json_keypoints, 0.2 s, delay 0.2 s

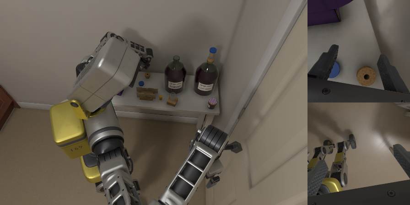R 313 -344 512, 0 0 -100, 0 -100 0, 110. L 392 560 86, -21 35 -91, 86 50 0, 66. Camera 94 -516 1221, 20 55 -81, 93 -37 -2
{"right": {"points": [313.2, -343.8, 632.3, 313.2, -278.9, 512.2, 313.2, -408.9, 512.4]}, "left": {"points": [417.3, 518.4, 195.9, 429.6, 581.9, 86.0, 355.2, 538.5, 86.4]}}

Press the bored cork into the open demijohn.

{"right": {"points": [313.4, -343.7, 632.3, 313.5, -278.8, 512.2, 313.3, -408.8, 512.3]}, "left": {"points": [432.2, 507.7, 200.8, 463.1, 558.9, 88.2, 379.9, 536.8, 88.3]}}
